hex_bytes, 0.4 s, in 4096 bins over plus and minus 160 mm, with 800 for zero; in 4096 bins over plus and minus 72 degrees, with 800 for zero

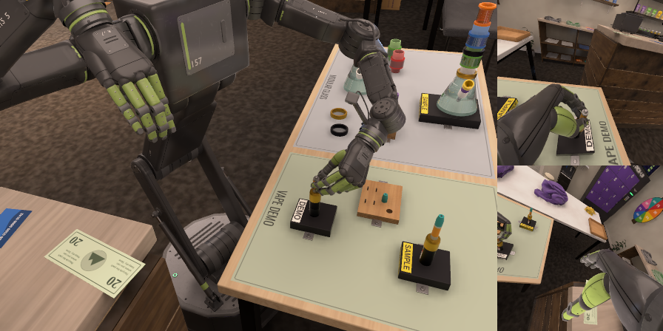R -184 310 525, 0 100 0, 72 0 -70, 96, tips 15 -12 123, 21 106 124, 4 106 125, -13 107 122, -28 104 102. L 123 611 677, -73 67 8, 11 1 99, 6, tips 16 -35 124, 23 -56 125, 7 -56 125, -10 -41 60, -21 -40 54. Base. Camera 738, -4 63 78, 100 7 0

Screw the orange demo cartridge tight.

8008008008008008000008008008008008008008008008008008008008008008007F97F17FF6D180990FFFF7F18088088038008178017F78138017F47EA7FB7F27E3800800800
